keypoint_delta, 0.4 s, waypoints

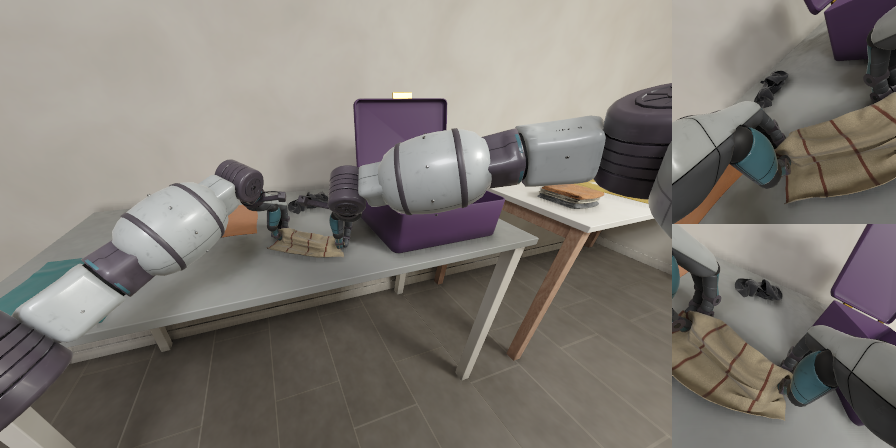R 12 392 620, -5 100 6, 18 -5 98, 0, tips 22 55 150, 30 71 154, 6 68 152. L -181 392 667, 3 100 3, -15 3 -99, 7, tips 23 -52 147, 30 -76 151, 6 -83 152. Base. Head -16 28. Camera 1210, 0 47 88, 100 0 0

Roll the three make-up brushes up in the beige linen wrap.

R500504501499499494500499503t502516493i499485494m500496498 L500503500503500510501500495t501491498i500510498m500507500 B500500500
